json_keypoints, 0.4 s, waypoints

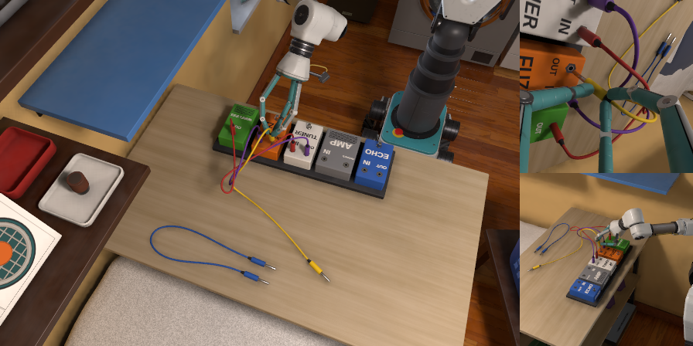R 634 -391 919, 66 -10 -74, 74 -11 67, 15, tips 0 -24 200, 8 3 201, -8 3 201. Base. Camera 1304 -139 1842, -49 -21 -84, -37 93 -2
{"arm": {"points": [554.8, -378.4, 1008.7, 621.3, -388.9, 907.8, 646.9, -392.7, 931.1], "thumb": [0.0, -24.4, 199.7], "index": [7.9, 3.2, 201.2], "middle": [-7.9, 3.4, 201.1]}, "base": [0.0, 0.0, 0.000]}

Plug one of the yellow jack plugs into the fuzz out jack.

{"arm": {"points": [553.2, -379.0, 1001.5, 625.2, -390.3, 905.6, 639.9, -392.5, 919.0], "index": [-1.8, 2.3, 198.3], "middle": [1.6, 2.4, 198.2]}, "base": [0.0, -0.1, 0.000]}
